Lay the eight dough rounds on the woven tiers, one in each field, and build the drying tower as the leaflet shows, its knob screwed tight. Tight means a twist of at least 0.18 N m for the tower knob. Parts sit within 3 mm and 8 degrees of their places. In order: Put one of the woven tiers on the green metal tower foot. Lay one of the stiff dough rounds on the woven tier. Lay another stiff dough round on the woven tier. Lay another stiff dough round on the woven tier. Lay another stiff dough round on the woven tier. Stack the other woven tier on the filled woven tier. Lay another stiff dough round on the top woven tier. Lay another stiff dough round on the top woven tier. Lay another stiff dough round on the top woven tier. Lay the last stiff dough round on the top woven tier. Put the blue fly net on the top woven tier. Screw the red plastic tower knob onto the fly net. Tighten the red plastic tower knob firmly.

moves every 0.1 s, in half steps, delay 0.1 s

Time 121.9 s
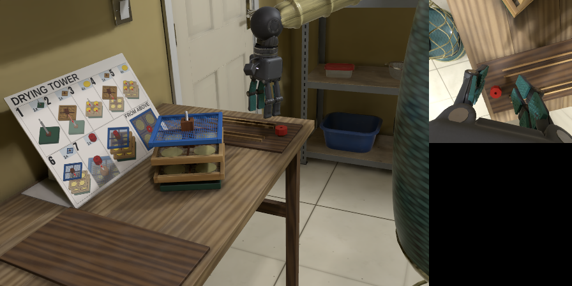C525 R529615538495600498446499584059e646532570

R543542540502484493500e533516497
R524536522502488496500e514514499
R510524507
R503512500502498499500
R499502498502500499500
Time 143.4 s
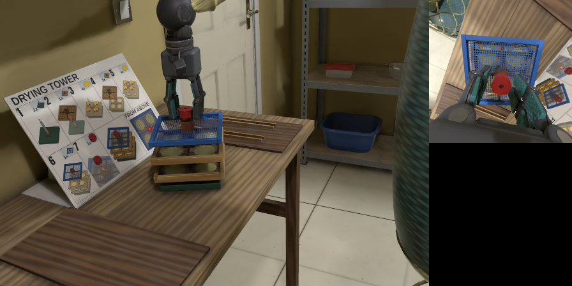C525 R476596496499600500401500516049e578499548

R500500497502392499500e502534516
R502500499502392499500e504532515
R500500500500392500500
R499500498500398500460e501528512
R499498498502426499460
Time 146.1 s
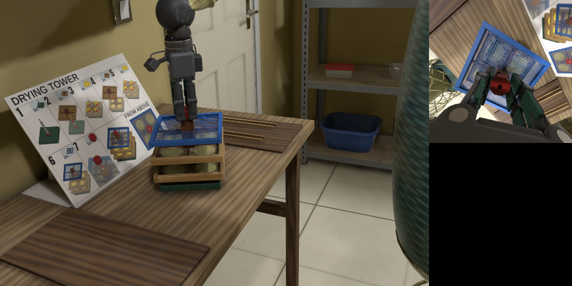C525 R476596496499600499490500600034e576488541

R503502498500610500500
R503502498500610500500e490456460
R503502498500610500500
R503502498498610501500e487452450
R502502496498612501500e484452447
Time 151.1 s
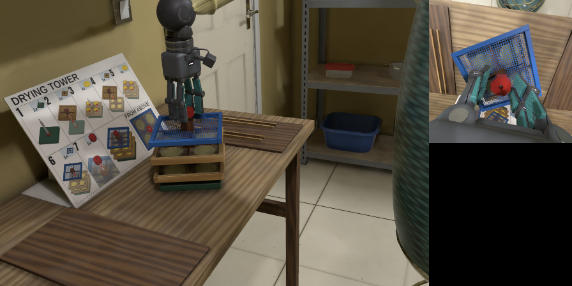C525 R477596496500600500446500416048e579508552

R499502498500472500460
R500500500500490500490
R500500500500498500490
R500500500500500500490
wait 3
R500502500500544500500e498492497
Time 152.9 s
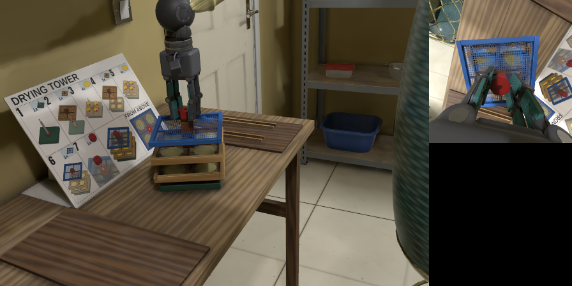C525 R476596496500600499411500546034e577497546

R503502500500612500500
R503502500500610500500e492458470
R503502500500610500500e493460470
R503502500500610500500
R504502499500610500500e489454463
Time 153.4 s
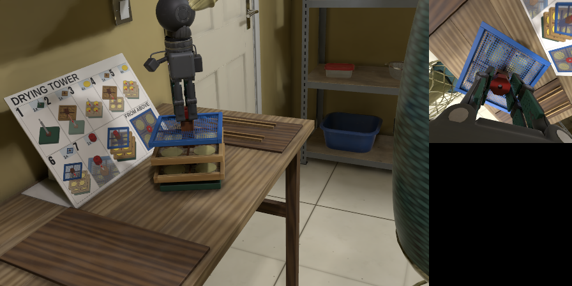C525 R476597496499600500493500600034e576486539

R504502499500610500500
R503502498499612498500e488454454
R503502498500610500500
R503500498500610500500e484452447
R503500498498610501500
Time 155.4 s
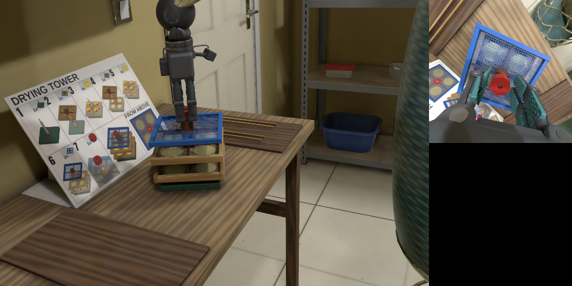C525 R476597496500600500507500400049e558452484

R500500500500426500500
R501500502500398500500e526520576
R501500502500390500500
R500500500500390500500e528532587
R499500498500390500500
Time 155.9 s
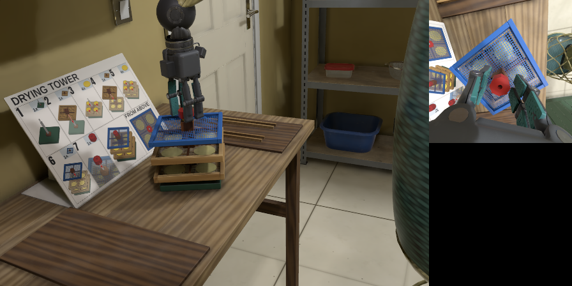C525 R477597496500600500567500426049e563456497

R500500500500390500500e525540582
R500500500500388500500
R500502500500390500500e522548574
R499502498500390500500
R500500500500390500500e519550564
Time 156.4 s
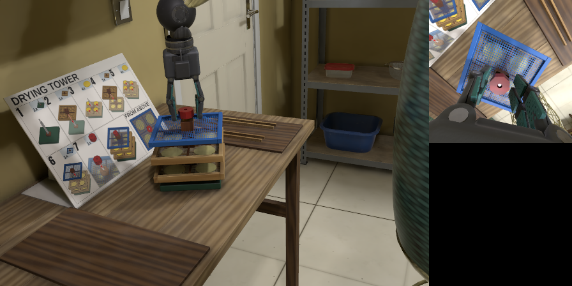C525 R477597496500600500598501520048e570466518

R500500500502390499500e518552559
R502502499502390499500
R499502498500390500500e512550549
R499500498500390500500e514550547
R500500500500390500500
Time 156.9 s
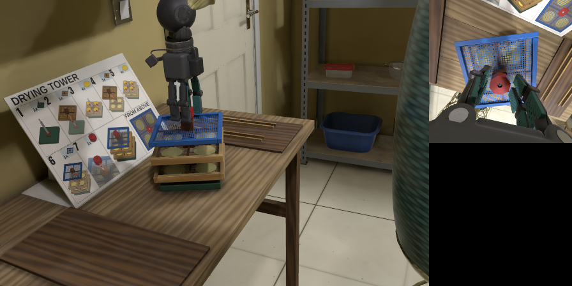C525 R476597496500600500533500594049e574479534

R502500499500390500500e510546536
R500500497502390499500e506548534
R500502497502390499500
R499502498500394500500e505540526
R500500500500394500500
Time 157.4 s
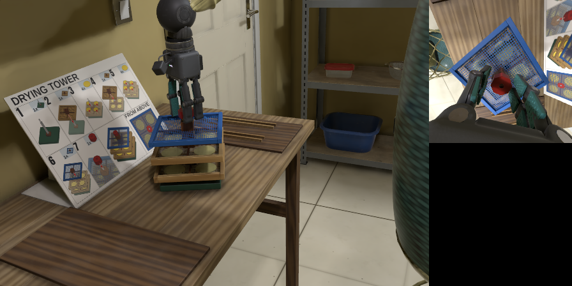C525 R477597496500600500436500577049e577491543

R500500500500394500500e504538522
R500500497502394499500e504542522
R500500500502396499500
R500500500500408500460e503528513
R499500498500436500460
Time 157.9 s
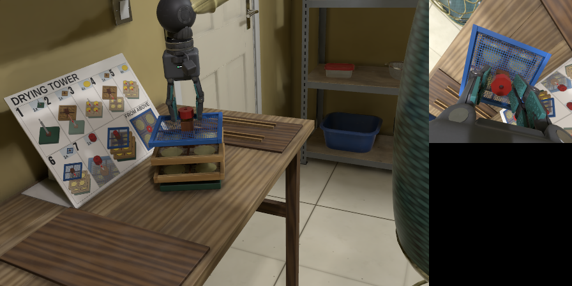C525 R477597496500600500401500489048e578501549

R500502497500466500460
R503500498500486500490
R502500499500496500490
R502500499500500500490
hold
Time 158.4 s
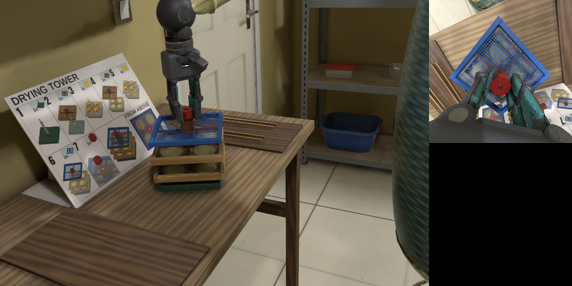C525 R476597496499600500410499457035e578504550

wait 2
R502500499500544500500e499492496
R503500500500588500500
R503500500498606501500e499470486
R503500500498606501500
R503500500500608500500e497466482
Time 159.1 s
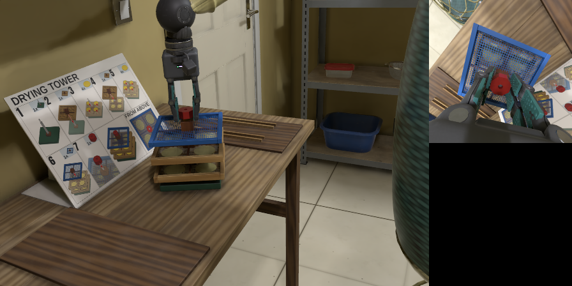C525 R476597496500600500400500506034e578500548

R503500500500610500500
R504500499500612500500e496460475
R504500499500612500500
R504500499500612500500e493456470
R504500499500612500500
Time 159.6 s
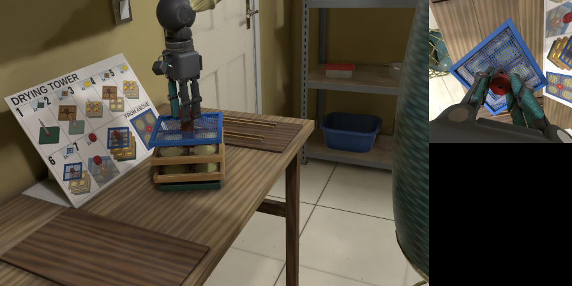C525 R476597496499600500451500587034e576490542

R504500499499612498500e490456464
R504500499499614498500
R504500499498612501500e490454457
R504500499498612501500
R503500498498612501500e488454451
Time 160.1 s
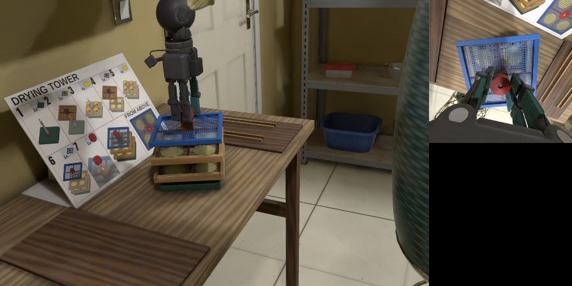C525 R476597496499600500549500587034e573478532

R503498498498612501500
R503498498498612501500e483452442
R503498498500612500500
R503498498500612500500e479454430
R503498498500610500500
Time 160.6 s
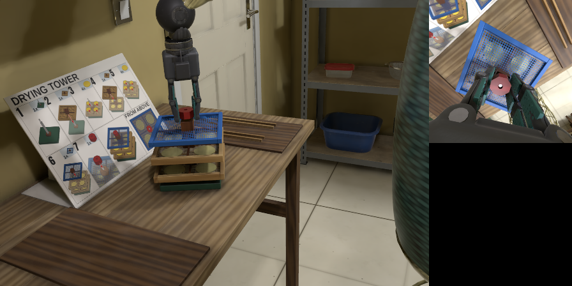C525 R476597496500600500600500504034e569465516

R503498498500596500500e480464432
R502498499500580500500
R502498499500562500500
R502498499500548500500e489486466
R502498499500534500500
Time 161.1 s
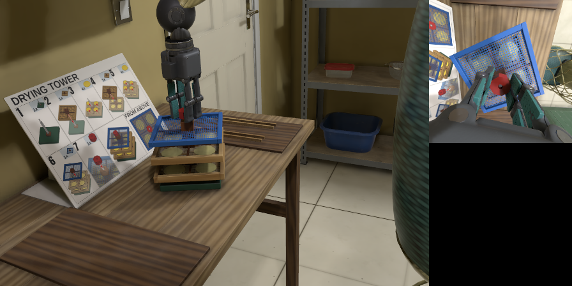C525 R476597496499600499572500431034e564457501

R502498499500526500500
R502498499500516500500
hold
hold
R502498499500518500500
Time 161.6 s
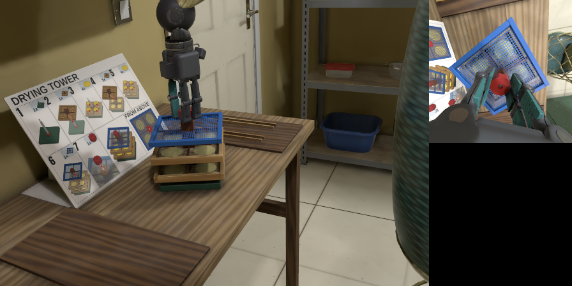C525 R476597496499600500558500419034e562456497

R500498500500530500500e491494479
R500498500500524500500
hold
hold
R500498497499532498500e481486446
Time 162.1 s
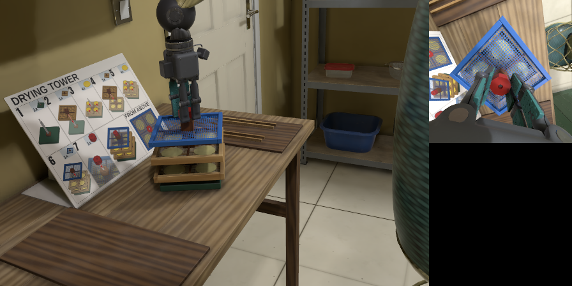C525 R476597496499600499547500412034e562455494

R500496497499556498500e466478403
R499496498502544499500
hold
hold
R500496500500506500526
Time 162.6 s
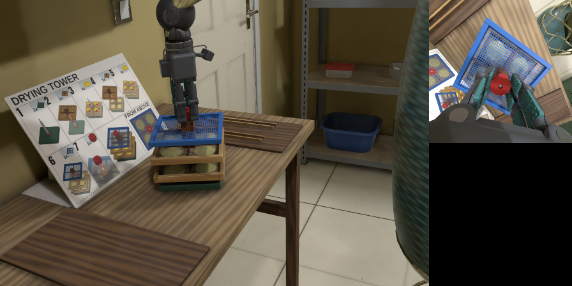C525 R476597496500600499523499403034e557452482

hold
hold
hold
R500496500
R499472498
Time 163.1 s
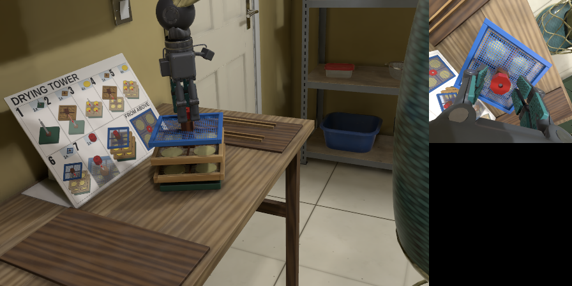C525 R476597496500600499521499402061e557452481

R501444502
R513422510
R530418522e561462501
R550436542e569464518
R567458557e570472529
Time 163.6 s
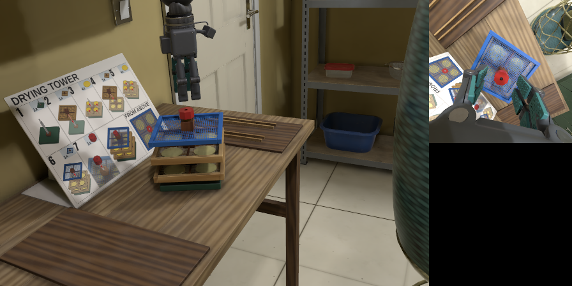C525 R479582498499600500521500402061e567445479

R573474562e566478533
R569484558e558482529
R552488545502500499500e543488523
R536492530
R518496517
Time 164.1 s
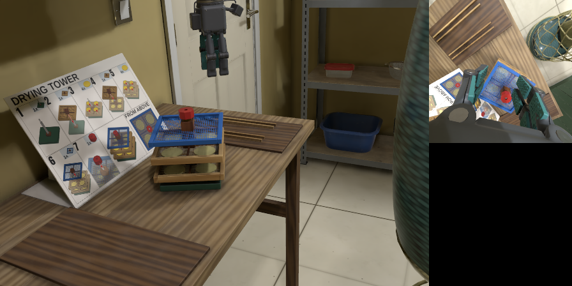C525 R496575513499600499521500402061e583439487

hold
R499500498
hold
hold
hold
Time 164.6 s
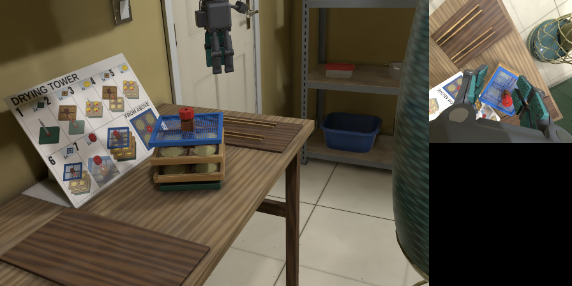C525 R498574515500600500521500402061e585438488

hold
hold
hold
hold
hold
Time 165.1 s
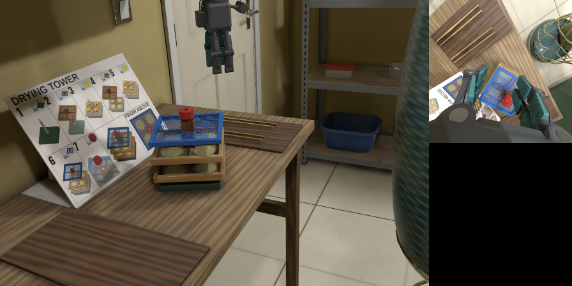C525 R498574515500600500521500402061e585438487

hold
hold
hold
hold
hold
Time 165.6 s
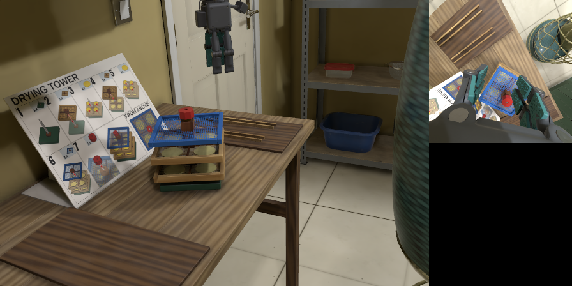C525 R498574515500600500521500402061e585438487

done
